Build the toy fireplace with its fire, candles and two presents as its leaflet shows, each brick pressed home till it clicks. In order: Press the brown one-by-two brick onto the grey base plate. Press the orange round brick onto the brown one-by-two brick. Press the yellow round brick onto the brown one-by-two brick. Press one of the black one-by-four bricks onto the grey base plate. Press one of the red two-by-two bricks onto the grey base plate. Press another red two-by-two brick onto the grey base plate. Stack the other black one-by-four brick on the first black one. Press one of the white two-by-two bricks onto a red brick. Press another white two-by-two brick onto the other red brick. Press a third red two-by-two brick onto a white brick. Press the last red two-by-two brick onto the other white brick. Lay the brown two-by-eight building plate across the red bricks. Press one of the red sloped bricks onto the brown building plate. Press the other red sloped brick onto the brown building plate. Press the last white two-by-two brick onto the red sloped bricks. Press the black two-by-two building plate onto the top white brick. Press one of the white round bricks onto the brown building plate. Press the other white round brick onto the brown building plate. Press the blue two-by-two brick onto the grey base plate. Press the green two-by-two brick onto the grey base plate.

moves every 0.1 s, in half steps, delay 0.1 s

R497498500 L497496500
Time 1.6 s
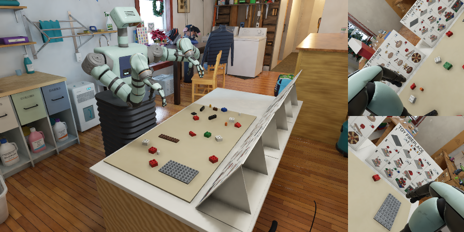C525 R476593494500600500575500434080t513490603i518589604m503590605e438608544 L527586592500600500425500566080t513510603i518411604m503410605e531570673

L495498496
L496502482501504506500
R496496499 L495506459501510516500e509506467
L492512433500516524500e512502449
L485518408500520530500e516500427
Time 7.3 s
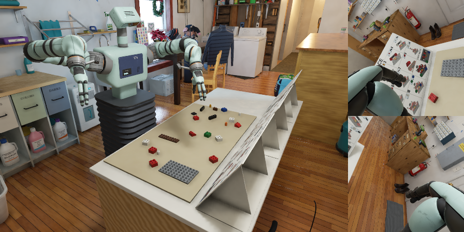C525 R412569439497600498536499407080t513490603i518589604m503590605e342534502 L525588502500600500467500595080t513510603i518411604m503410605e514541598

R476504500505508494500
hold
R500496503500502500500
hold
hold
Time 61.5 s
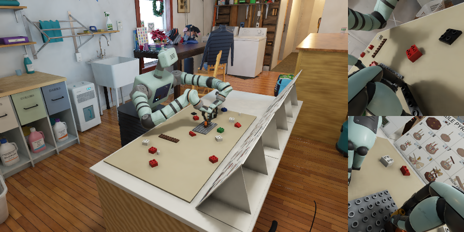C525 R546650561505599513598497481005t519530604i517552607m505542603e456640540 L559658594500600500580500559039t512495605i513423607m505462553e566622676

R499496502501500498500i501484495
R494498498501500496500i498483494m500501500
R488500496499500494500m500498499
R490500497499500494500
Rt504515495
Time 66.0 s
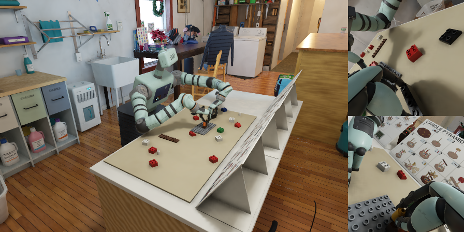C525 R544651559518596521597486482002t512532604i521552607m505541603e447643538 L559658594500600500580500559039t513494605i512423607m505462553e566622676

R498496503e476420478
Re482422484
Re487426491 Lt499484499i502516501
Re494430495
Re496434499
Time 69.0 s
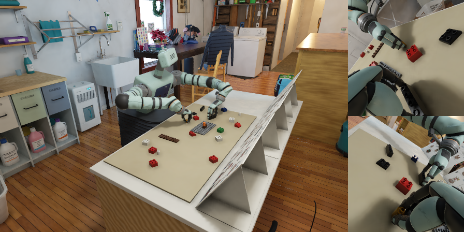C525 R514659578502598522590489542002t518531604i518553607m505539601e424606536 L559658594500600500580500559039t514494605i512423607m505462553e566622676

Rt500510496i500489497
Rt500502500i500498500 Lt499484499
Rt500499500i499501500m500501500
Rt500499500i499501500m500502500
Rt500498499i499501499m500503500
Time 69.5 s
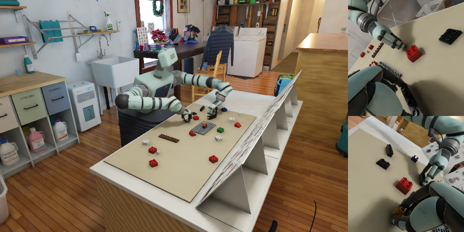C525 R514659578502598522590489542005t517530604i518556608m505540601e424606536 L559658594500600500580500559039t513494605i513423607m505462553e566622676

Rt500498499i499502499m500503500
Rt499492500i500506499m500511502
Rt497488501i501507499m500517503
Rt497491501i502504499m501515503
Rt497495500i502501499m501510502
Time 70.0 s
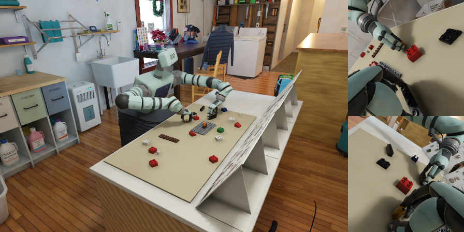C525 R514659578502598521590489542028t515519605i519562606m505557604e424606536 L559658594500600500580500559039t513494605i513423607m505462553e566622676

Rt497498500
Ri501499500
Rt498499500
Rt498499500
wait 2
R500480503
R503462500498498499500t499498500m500501500
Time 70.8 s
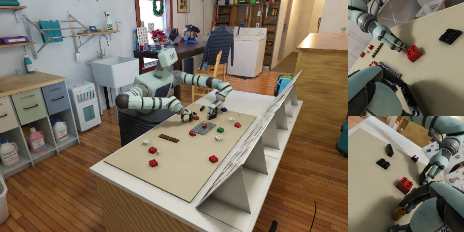C525 R514659578502598521590489542030t512518604i520561606m506560605e424606536 L559658594500600500580500559039t513494605i513423607m505462553e566622676

R510456490490490500500t500499500
R516456482483480500500t501500500e529490501
R503464482478474499500e517488500
R484472488477474498500e503488502
R478480496481478499500
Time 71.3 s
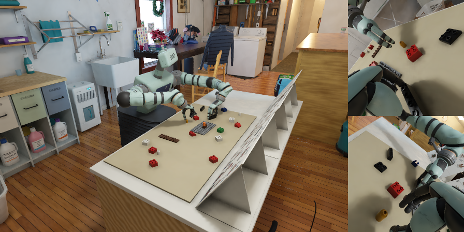C525 R516649573500600508582495557031t512517604i520561606m506561605e426602536 L559658594500600500580500559039t513494605i513423607m505462553e566622676

R479488502487486501500
hold
R498496503498498499500
hold
R499496502 Lt499484499i501516501
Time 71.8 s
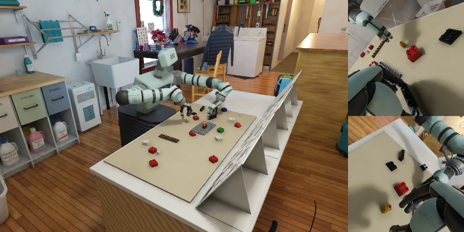C525 R512647572501600500576499564031t513517604i520561606m506561605e425601537 L559658594500600500580500559039t513494605i513423607m505462553e566622676

R499498504
R504510518
R509522531
R510530534499500502500
R509534529t500503500i500496500m500497500
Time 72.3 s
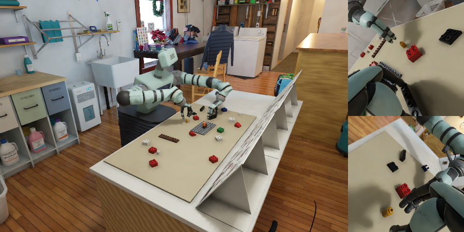C525 R514651577500600500577500564031t513517604i520561606m506561605e429603536 L559658594500600500580500559039t511494605i513423607m505462553e566622676

R504532518t500505500i500494500m500495500
R500526507t500505500i500494500m500495500
R498514503t500504500i500494500m500495500 Lt502484499
Rt500504500i500494500m500495500
Rt500504500i500494500m500495500
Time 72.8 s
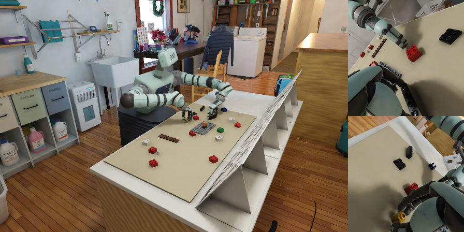C525 R515658579500600500577500564018t513523604i520553606m506555605e431605535 L559658594500600500580500559039t511494605i513423607m505462553e566622676

Rt500504500i500494500m500495500
Rt500504500i500493500m500495500
Rt500499500i500498499m500495500
R500498503t500502500i499496499m500499500
Rt501510497i499495498m499497498
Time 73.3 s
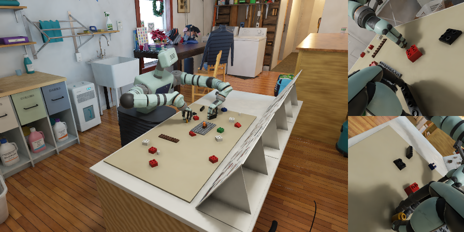C525 R515658579500600500577500564011t513524605i521547606m506548606e431605535 L559658594500600500580500559039t512494605i513423607m505462553e566622676

Rt502517495i498492497m499495497
Rt502521492i498490496m499493496
R499492502t502519493
R503474500500502500500i497490496m500492496
R511458495500508500500m500491496
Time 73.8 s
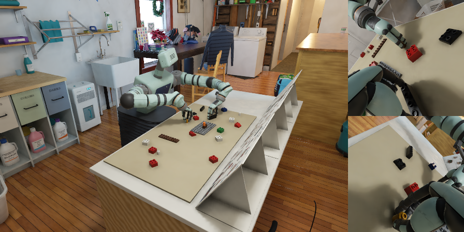C525 R515657579500600500577500564006t513528604i521545606m505549605e431605536 L559658594500600500580500559039t512494605i513423607m505462553e566622676

R530460482500528500500t502517494
R551472468500548500500
R560480462501558498500 Lt503484499
R561482460501560498500e539486504
R561480460500560497500
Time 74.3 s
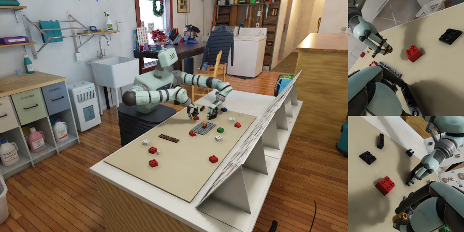C525 R526650571500600501595500532007t512528604i520546606m505549605e437601536 L559658594500600500580500559039t513494605i513423607m505462553e566622676

R563480461498560499500
R559484463498558499500
R553488467500552497500
R535504479498534499500
R517518490498514499500
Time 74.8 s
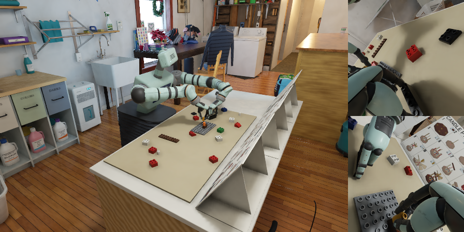C525 R542646561501600502598500481007t512528604i520546606m505549605e449599539 L559658594500600500580500559039t514494605i513423607m505462553e566622676

R505516496 Lt500484499
hold
hold
hold
hold
hold
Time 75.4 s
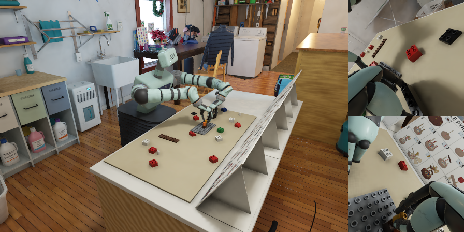C525 R544649560501600501597499478007t512528604i520546606m505549605e450600539 L559658594500600500580500559039t513494605i513423607m505462553e566622676

R499494502
hold
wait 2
R493500503501500496500
R489502502500500493500
R492502501499500494500
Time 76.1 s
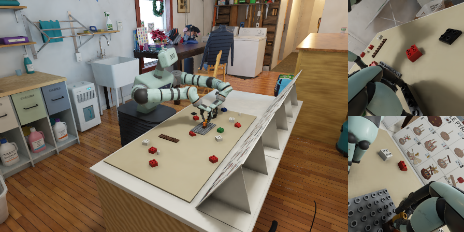C525 R543649560503600502597497478007t512528604i520546606m505549605e448600538 L559658594500600500580500559039t513494605i513423607m505462553e566622676

R499502502
R503502502
R505504504
R499502504
R493500503
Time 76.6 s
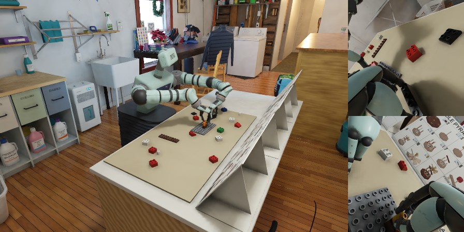C525 R543651560505600501597496478006t512528604i520546606m505549605e448601538 L559658594500600500580500559039t513494605i513423607m505462553e566622676

R494500498
R496500495
R501502496 Lt499484499
R504502498
R502500504
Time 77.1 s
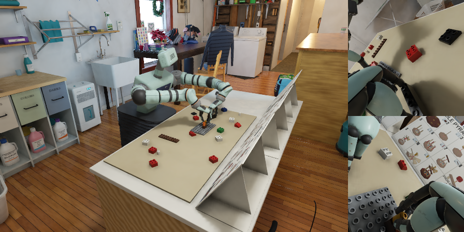C525 R543651559505600501597496478006t512528604i520546606m505549605e448601538 L559658594500600500580500559039t512494605i513423607m505462553e566622676

R498500506
R496506505
R496510505
hold
R498506503
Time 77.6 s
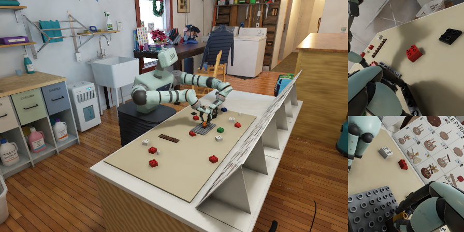C525 R543652559505600501597495478006t512528604i520546606m505549605e448602538 L559658594500600500580500559039t511494605i513423607m505462553e566622676

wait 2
R498500503t501509498i499495498m500495498 Lt503475497i502527499
R498496503t500501500i500499500m500499500 Lt503469494i502533496
Rt500499500i500501500m500501500 Lt503467494i502534496
Rt500499500i499502500m500502500 L498492503t503467493
Rt500498500i500502500m500502500 L496476502
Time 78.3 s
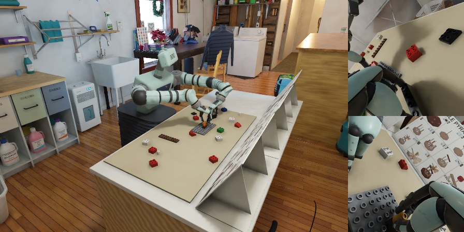C525 R543652559505600501597496478010t512526604i521547606m505550605e448602538 L559658594500600500580500559038t512495605i513425607m505462553e566622676

R499492502t500498500i500503500m500503500 L492462494500498500500
R499474502t501493500i500513500m500508500 L475466470500492500500
R494456498500504500500t501494500i499510499m500506500 L457478447500484500500
R471460479500520500500t501497500 L448486432498480499500
R445474460500538500500i500501500 L444492427498478499500
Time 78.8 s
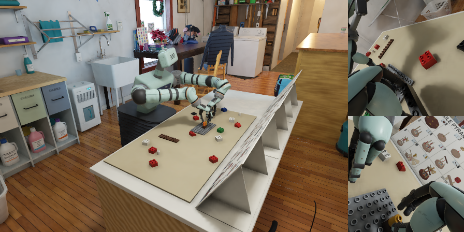C525 R542646558505600501597496474025t512520604i520558605m505558605e445599538 L552651585500600501575500566038t512494604i514425607m505462553e561617668

R432488451502548501500m501500500 L443494429498476499500
R427496447502554501500t500498500i500502500m501503500 L444492430498476499500
R426500446500556503500t500492500i500508500m500508500e452488502 L450496436497480500500t504467493
R425500443500556503500t500490500i500510500m500510500e455488504 L457500447497482500500e460492456
R427500444500556503500i500508500 L473510468
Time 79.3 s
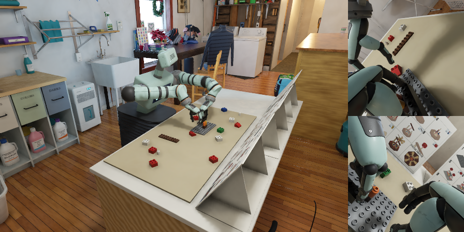C525 R522645544505600500574497432034t513516604i520563606m505563606e429595538 L538651565499600501561500580038t512494604i514425607m505462553e550614654

R426498446500556503500 L488518489
R426500446500556503500t500498500 L498516499
R425500443499556504500
R425500443499556504500
R425500443500558503500
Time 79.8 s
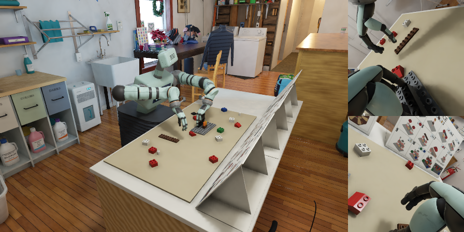C525 R502645527503600500529499404046t513510604i520569605m505568606e417596540 L536654562500600500558500581038t513494604i514425607m505462553e549616652

R425500443500558503500
R424500445500556503500
R424500445500556503500
R425500443499556504500
R430498447499554504500
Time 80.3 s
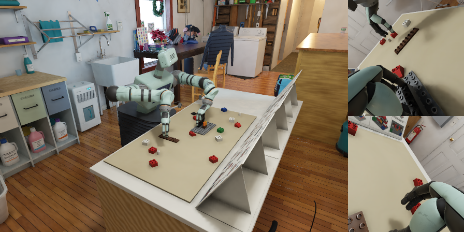C525 R481646511502600500476500403046t513510604i520569605m505568606e410597541 L535654562500600500558500581038t513494604i514425607m505462553e549616653

R436498451500550503500
R450498464500538503500
R465498477499524502500
R483498490499512502500
hold
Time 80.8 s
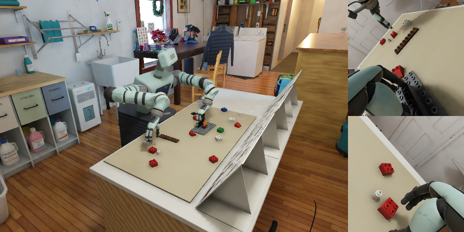C525 R467647501500600500444500417046t513510604i520569605m505568606e408598542 L536654562500600500558500581038t513494604i514425607m505462553e549616653

hold
hold
hold
R497508488 L498500506
R497524473 L498504506503500500500
